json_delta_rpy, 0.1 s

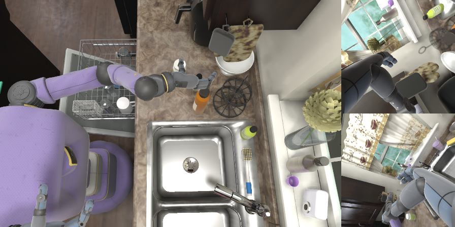R 360 -101 647, 43 89 12, 86 -37 -37, 83, tips 17 -11 104, 26 92 107, 7 92 107. L 686 301 458, 49 84 -24, -86 51 0, 83, tips 17 21 99, 26 -102 101, 7 -102 101. Camera 586 -75 1198, 1 28 -96, 100 -2 0

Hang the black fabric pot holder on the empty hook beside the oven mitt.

{"left": {"position": {"x": -13.2, "y": -6.0, "z": 0.1}}}
